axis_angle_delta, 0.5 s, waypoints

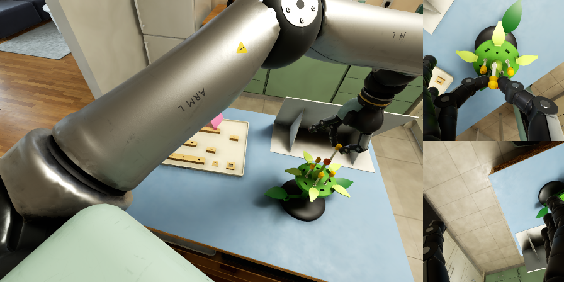R 463 -380 480, 0 0 -100, 0 100 0, 126, tips 0 -75 145, 23 74 147, 0 74 147, -23 74 147. L 626 -47 284, -1 2 -100, -53 -85 -1, 8, tips 0 14 144, 23 -78 145, 0 -12 146, -23 -82 143. Base. Head 34 48. Camera 120 38 717, 56 37 -74, 55 -83 0

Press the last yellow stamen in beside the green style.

right position: 0.1 0.3 0.1; rotation: -0.95 -0.29 0.11 0.1
left position: -0.2 -0.9 -5.2; rotation: -0.58 0.00 -0.82 0.5; gripper: 0.0; thumb: 0.0 -0.6 -0.2; index: 0.0 0.0 0.0; middle: 0.0 1.0 -0.4; ring: 0.0 -0.1 0.0
base: 0.0 0.0 0.0
head: 0.1 0.0
